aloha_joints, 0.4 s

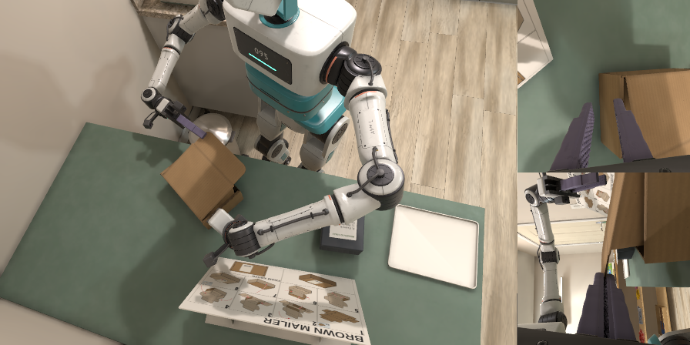R joints 11 51 -29 101 142 -66 7, 369 -100 124, -5 100 1, -22 0 -98, 2. L joints 103 45 -111 81 128 -63 27, 545 168 128, 3 -51 -86, 3 -86 51, 28. Torso joints 389. Base. Camera 566 469 1023, -22 -34 -91, -67 74 -11
[1.796, 0.785, -1.934, 1.412, 2.241, -1.101, 0.466, 0.22, 0.194, 0.890, -0.500, 1.760, 2.486, -1.159, 0.128, 0.01, 0.389, 0.000, 0.000, 0.000]

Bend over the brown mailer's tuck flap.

[1.590, 0.549, -1.839, 1.058, 2.458, -1.153, 0.263, 0.22, 0.164, 0.867, -0.463, 1.760, 2.442, -1.179, -0.036, 0.00, 0.387, 0.000, 0.000, 0.000]
